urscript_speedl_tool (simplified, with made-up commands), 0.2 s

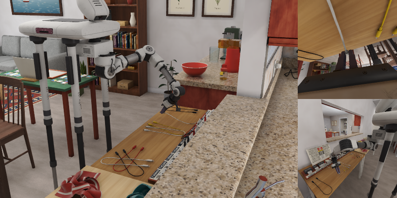R 92 790 1984, -46 79 40, -64 2 -77, 11. Base. Camera 1564, 0 33 94, 100 1 0

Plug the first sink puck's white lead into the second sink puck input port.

speedl(in_tool([0.056, -0.002, -0.224, 0.00, 0.94, -0.15]), a=5)
rq_move(255)
set_base([0.000, 0.000, 0.00])
